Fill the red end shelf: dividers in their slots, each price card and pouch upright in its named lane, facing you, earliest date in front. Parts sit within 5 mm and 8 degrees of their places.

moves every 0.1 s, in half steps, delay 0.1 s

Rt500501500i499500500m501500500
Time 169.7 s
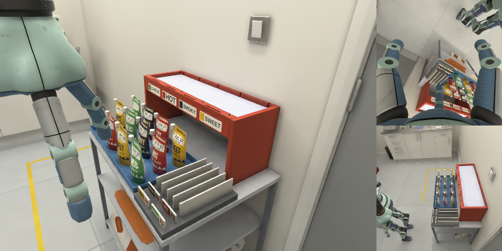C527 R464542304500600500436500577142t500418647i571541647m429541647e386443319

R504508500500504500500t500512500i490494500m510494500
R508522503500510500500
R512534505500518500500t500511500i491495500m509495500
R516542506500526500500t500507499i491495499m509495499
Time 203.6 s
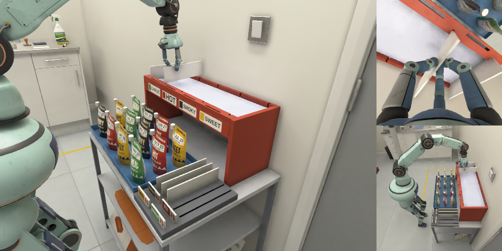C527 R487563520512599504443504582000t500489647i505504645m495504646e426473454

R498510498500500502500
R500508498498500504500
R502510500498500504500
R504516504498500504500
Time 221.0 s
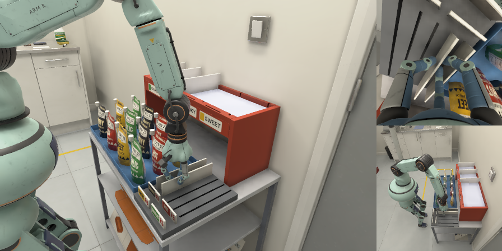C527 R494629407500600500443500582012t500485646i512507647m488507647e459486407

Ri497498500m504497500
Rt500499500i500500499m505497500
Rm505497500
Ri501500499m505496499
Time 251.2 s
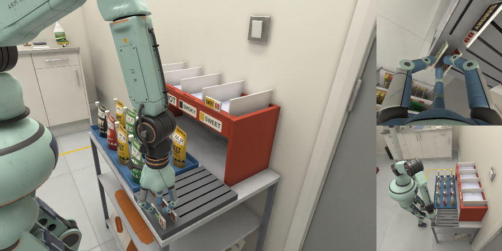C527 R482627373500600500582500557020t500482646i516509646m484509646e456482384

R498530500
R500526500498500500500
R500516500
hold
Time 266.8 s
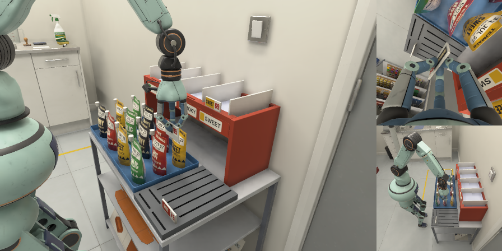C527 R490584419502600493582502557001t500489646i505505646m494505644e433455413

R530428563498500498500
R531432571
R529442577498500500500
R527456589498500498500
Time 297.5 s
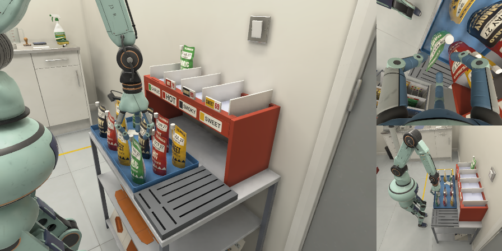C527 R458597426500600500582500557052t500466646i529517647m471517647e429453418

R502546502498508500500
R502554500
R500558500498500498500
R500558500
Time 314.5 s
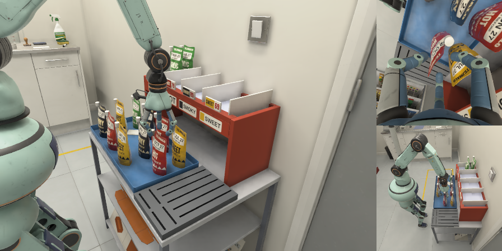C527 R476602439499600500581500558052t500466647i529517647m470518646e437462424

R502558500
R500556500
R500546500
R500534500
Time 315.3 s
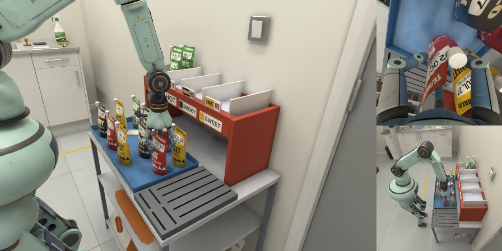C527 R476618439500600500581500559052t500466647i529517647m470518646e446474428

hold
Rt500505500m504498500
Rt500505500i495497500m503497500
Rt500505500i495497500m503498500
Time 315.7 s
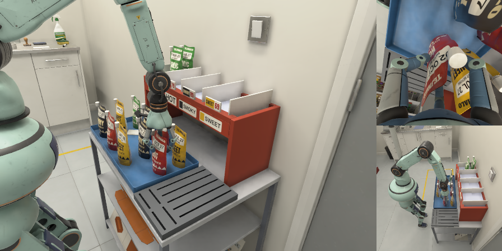C527 R476618439500600500581500559042t500471647i525515647m474516646e446474428

Rt500505500i495497500m503498501
Rt500506499i494496499m504498500
Rt500506500i494496499m504497500
Rt500506500i494496499m505497500
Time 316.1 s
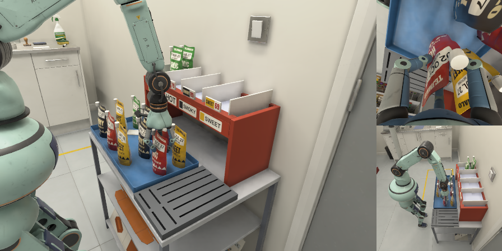C527 R476618439500600500581500559035t500476647i522513647m476514647e446474428

Rt500506499i494496499
Rt500508499i494496499m506497499
Rt500503499i493496499m507496499
Ri497498499
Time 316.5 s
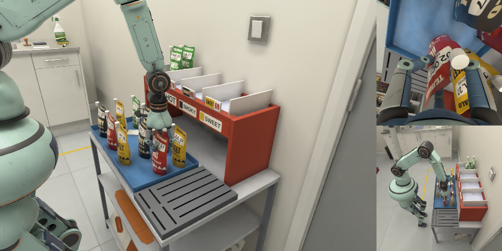C527 R476618439500600500581500559029t500479648i519511648m478513648e446474428

Rt500504498i496497498m503498498
Rt500509497i492495496m507496497
Rt500512496i487492494m511494495
R500498500t500513495i485491493m514492494
R500484500
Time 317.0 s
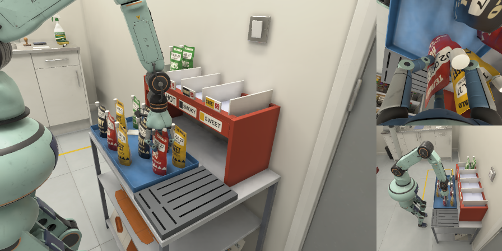C527 R476618439500600500581500559025t500481647i517510647m480511647e446474428

R500466500
R500442500t500510496
R498420502
R496404502
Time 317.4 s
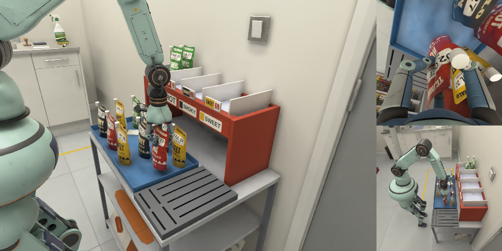C527 R477611439500600500581500559019t500483647i515509647m483509646e442468426

R495396506
R493392509i489493494
R489392511t500509496
R488394517
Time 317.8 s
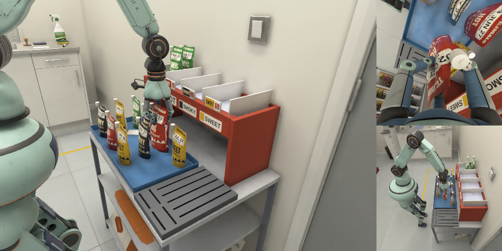C527 R475588440500600500581499559018t500484647i514509647m483509646e429454422

R486398523
R485398531500500500500i489493494
R484400539502500498500
R485408549502500498500
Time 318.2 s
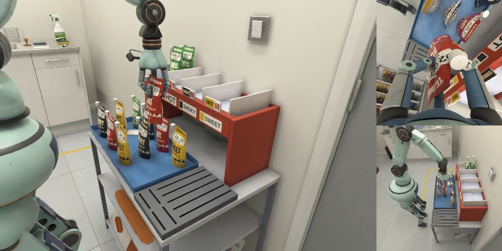C527 R472565445501600500581499559018t500484647i514509646m483509646e414443417

R486414559502500498500
R495422574502500496500
R504432583505500494500
R520448586505502494500
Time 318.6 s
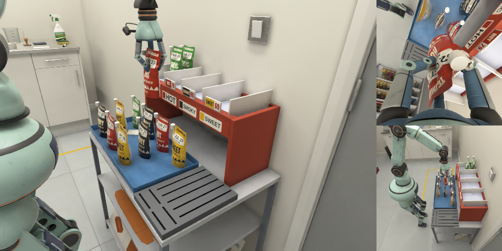C527 R470546458504600502581496559018t500484647i514508646m483509646e404439416

R535458592504502496500
R549470591504500496500
R558478584505500494500
R564484583505500492500
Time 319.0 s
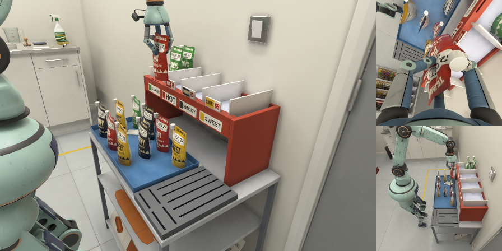C527 R477537478507600505581492558018t500484647i514508646m483509646e409443424

R568490581507500493500
R571496577507500495500
R575502574505500494500
R577510572505500492500
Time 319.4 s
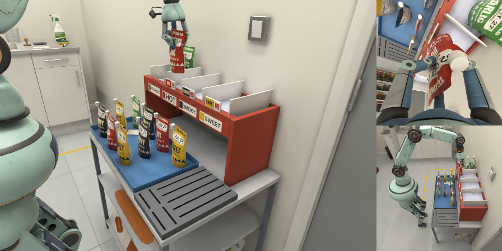C527 R491534496511599508581487557018t500484647i514508646m483509646e420454435

R577518572505502492500
R576532568505502494500
R571544559505500494500
R556556544
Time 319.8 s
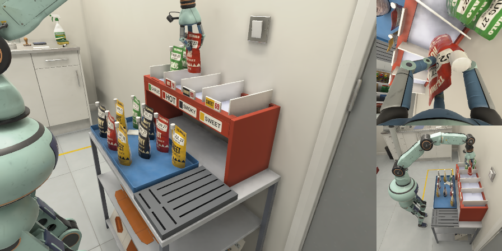C527 R508539512514598510581483556018t500484647i514508646m483509646e434474448

R537558528
R521548516
R507534507
R502516502
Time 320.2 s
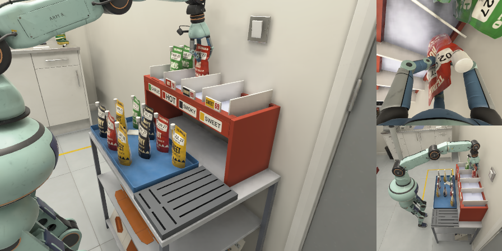C527 R517552519516598511580481556018t500484647i514508646m483509646e441495455

hold
hold
hold
hold
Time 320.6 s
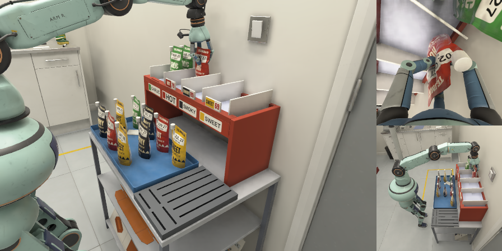C527 R517554520516598511580480556018t500484647i514508646m483509646e441495455

hold
hold
R500498498
R500502498500496500500
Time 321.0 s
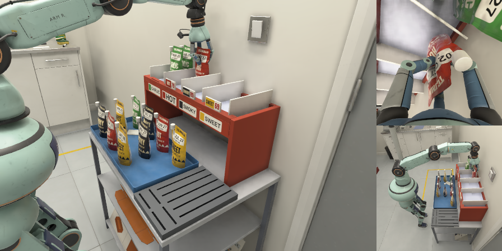C527 R517554520516598511580480556018t500484647i514508646m483509646e441495455

R500506498500492500500
R500508498
R500510498
hold
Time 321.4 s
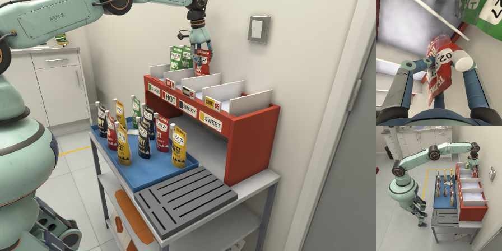C527 R517555519516598512578480559018t500484647i514508646m483509646e442495454

Rt500509496
R500500500
hold
hold
hold
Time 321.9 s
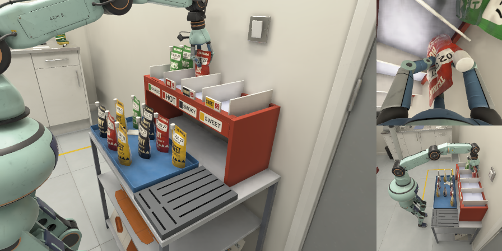C527 R517557519516598512578480559017t500485646i513508646m484509646e442495454

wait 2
R500500500t500506497i493495496m508496496
Rt500495499i503501499m499501499
Rt500485500i513507500m490506500
Rt500483500i515508500m488507500
Rt500484500i515508500m488507500
Rt500493500i508504500m493504500
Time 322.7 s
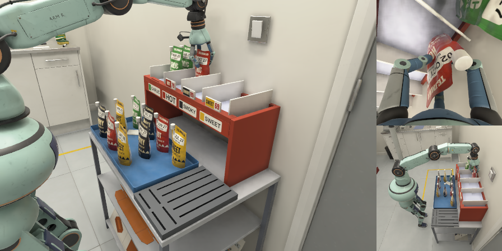C527 R517556519516598512578480559038t500472646i522513646m477514646e442495454

hold
Rt500501500i501500500
Ri500499500m500499500
hold
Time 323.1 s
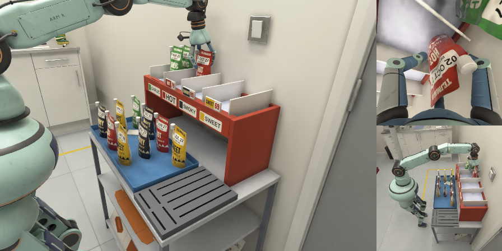C527 R517557519516598512578480559054t500465646i530519646m470518646e442495455

Ri500498500
hold
Ri500497500
Ri499497501
Ri499497501m501499501
R502490502i499497501
R506474505502498498500i499497500
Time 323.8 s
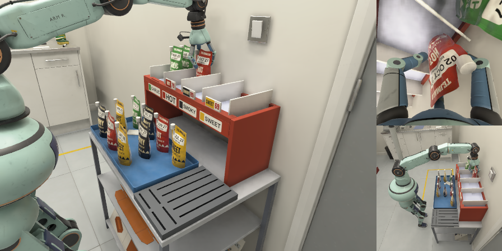C527 R517556519516598512579480559053t500466646i530517647m470517647e442495455

R508458505502498496500
R506448503505500494500m500500499
R502446502505500494500i499498499
R500444500505500494500
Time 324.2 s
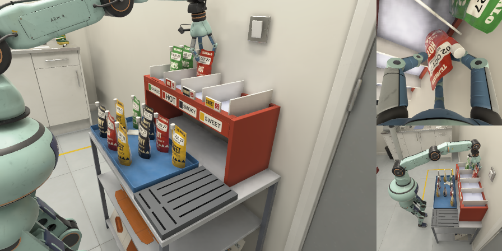C527 R519547520519597514578477558052t500466646i530516647m471517647e442496455

R496448498i499500500
R491452491i500502500
R476460480
R458474462498500502500
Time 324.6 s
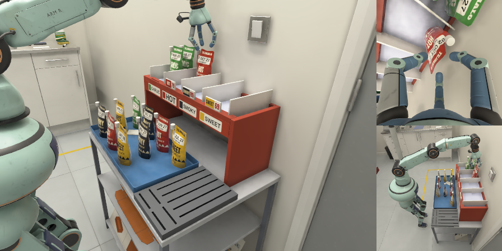C527 R517536519520597515577474558051t500466646i529516647m471517646e440490453

R443482448498500504500
R434500439495500506500
R424518432495502508500
R424536432495502510500
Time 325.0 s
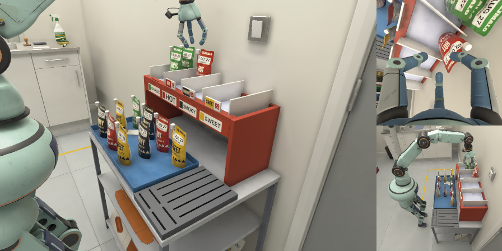C527 R504534507518597513578477559052t500466646i529517647m470517646e429466443

R426550432493502509500
R434564437491502509500
R441574444493502509500
R449582451493500511500
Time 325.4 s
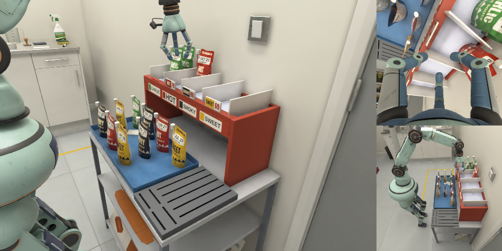C527 R489546493513599509580484558052t500466646i529517647m470517646e420453434

R452588455493500511500
R460594462493502509500
R465600466493502507500
R474600473495502508500
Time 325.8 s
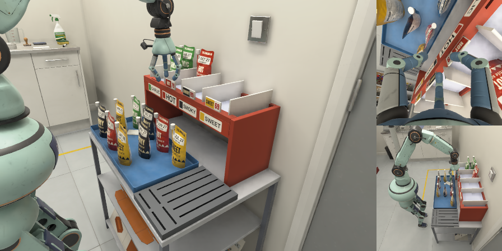C527 R479566483506600504581493558052t500466646i529517647m470517646e420453434

R480604478495502508500
R487602485495500506500
R491596491498500504500
R494572495498500502500
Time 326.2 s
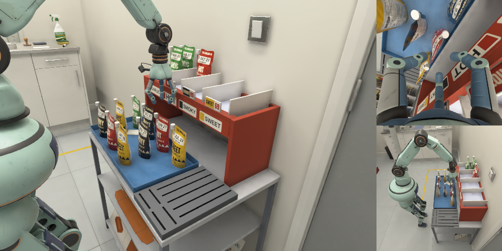C527 R475588478501600501582499558052t500466646i529517647m470517646e427461439

R498548498
R500524500500500500500
hold
hold
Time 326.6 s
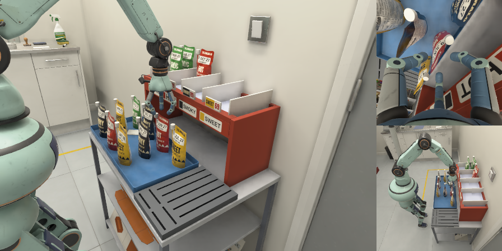C527 R474597478500600500582500557052t500466646i529517647m470517646e431467443

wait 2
R504510502500496500500
R508524505500490500500
R506542505500490500500
R504554504500494500500
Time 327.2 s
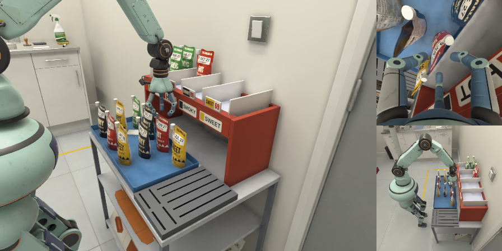C527 R475600478500600500580500560052t500466646i529517647m470517646e433469443

R502560502
R500560500
R500550500
R500538500
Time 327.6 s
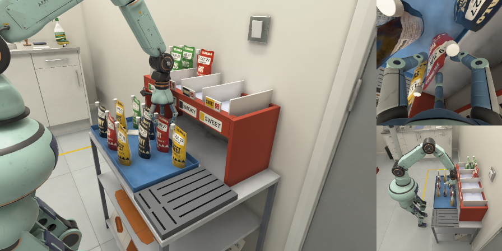C527 R475612479500600500578500563052t500466646i529517647m470517646e437478447

R500520500
hold
R500500500
hold
Rt500504500i496498500m504498500
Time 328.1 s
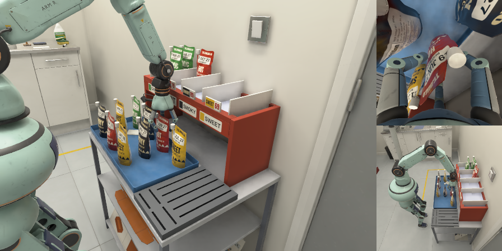C527 R475618479500600500578500562052t500466646i529517647m470517646e439482449

hold
Rt500504500i496498500m504498500
Rt500504500i496497500m504498500
Rt500504500i496497500m504498500
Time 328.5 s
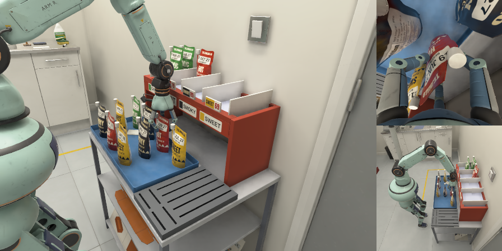C527 R475618479500600500578500562044t500470646i525515647m474515646e439482449

Rt500504500i496497500m504498500
Rt500505500i495497500m504498500
Rt500505500i495497500m504497500
Rt500505500i495497500m504497500
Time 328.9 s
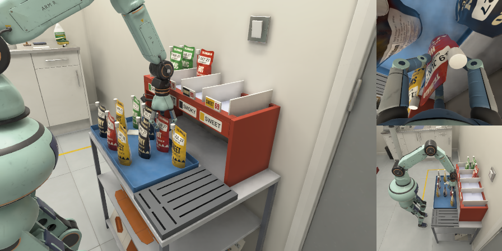C527 R475618479500600500578500562036t500474647i522512647m477513647e439482449

Rt500506500i494497499m505497500
Rt500506500i493496499m505497500
Rt500507499i493496499m506497499
Rt500508499i493496499m507496499
